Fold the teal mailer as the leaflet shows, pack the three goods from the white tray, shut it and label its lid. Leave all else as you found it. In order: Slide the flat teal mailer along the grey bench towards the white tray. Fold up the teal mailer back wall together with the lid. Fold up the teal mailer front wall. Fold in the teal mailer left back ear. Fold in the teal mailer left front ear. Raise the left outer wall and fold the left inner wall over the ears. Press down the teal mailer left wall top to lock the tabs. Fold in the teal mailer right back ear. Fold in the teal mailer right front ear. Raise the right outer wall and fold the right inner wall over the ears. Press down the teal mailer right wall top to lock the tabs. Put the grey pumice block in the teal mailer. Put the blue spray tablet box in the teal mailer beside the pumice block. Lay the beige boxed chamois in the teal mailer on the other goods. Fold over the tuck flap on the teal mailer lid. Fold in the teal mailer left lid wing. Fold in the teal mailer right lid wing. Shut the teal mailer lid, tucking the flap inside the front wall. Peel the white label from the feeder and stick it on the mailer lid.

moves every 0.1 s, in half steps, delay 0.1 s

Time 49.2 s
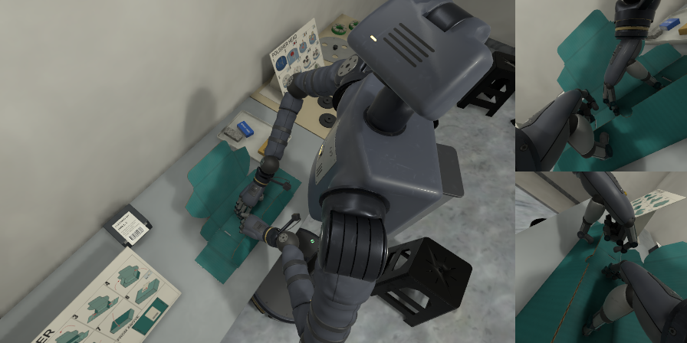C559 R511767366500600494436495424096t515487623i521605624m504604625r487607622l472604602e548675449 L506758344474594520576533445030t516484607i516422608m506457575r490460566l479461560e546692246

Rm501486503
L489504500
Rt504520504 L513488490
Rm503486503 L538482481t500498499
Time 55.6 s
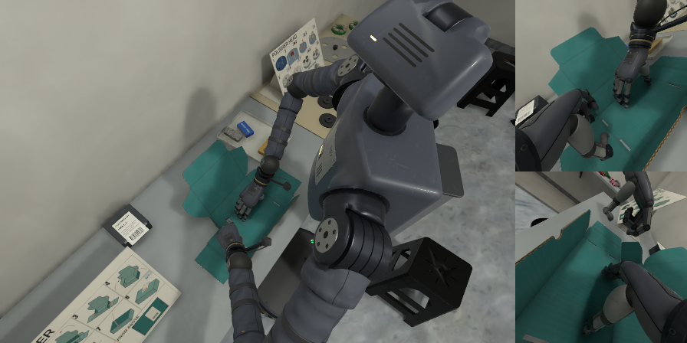C559 R511767366500600494436496424096t515488623i521605624m504605625r487607622l472604602e548674449 L496749330512595527549518415030t516484607i516422608m506457575r490460566l479461560e512669228

Rt504508502 L534496455524522518500
Rm501503502 L540502455522522518500
Rt503507502m501504502 L540508458522522518500
L536514462523524516500
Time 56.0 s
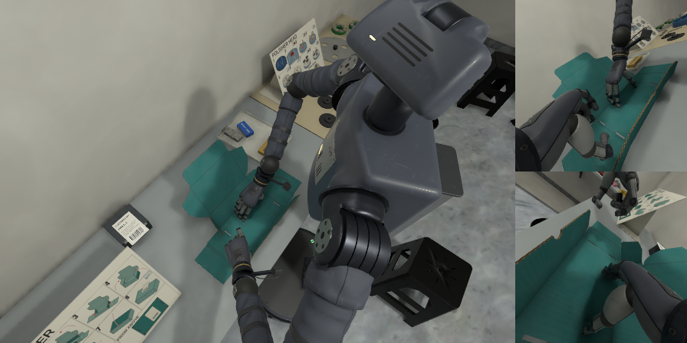C559 R511767366500600494436496424096t515487623i521605624m504605625r487607622l472604602e548674449 L504747321505591542530539413030t516484607i516423608m506457575r490460566l479461560e520664220

L529524470520520514500
Rm501505501 L512538481511512508500
Rt503506501 L493544496
L472540509494502500500
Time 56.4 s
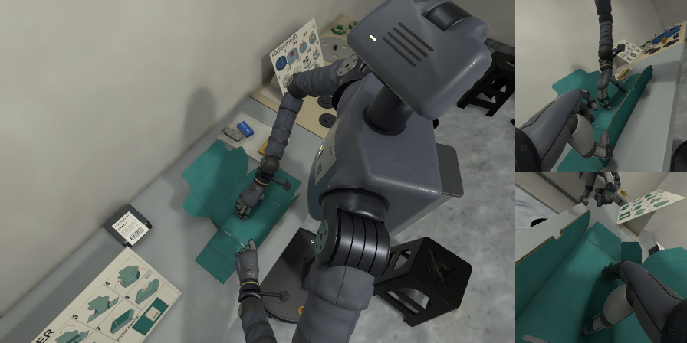C559 R511767366500600494436495424096t515487623i521605624m504605626r487607622l472604602e548675449 L510752315502585553513553416030t516484607i516423608m506457575r490460566l479461560e525666219

Rt504505501 L458526524490504499500
Rm502505500 L450504544489512497500
L455490556490518499500
Rt504503500m502505500 L470482569494520500500
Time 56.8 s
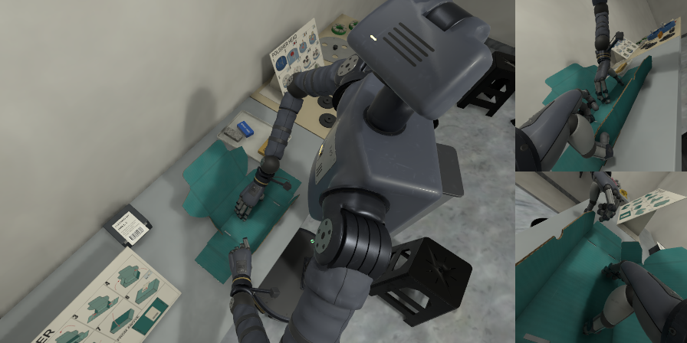C559 R511767366500600494436496424096t515488623i521605624m504606626r487607622l472604602e548674449 L504757319505587549509548413030t516484607i516423608m506457575r490460566l479461560e517669225

L496486574497520500500
L521492573499518499500t500499500
Rm501506501 L542498563499516499500
Rt505504501 L559506548500512500500
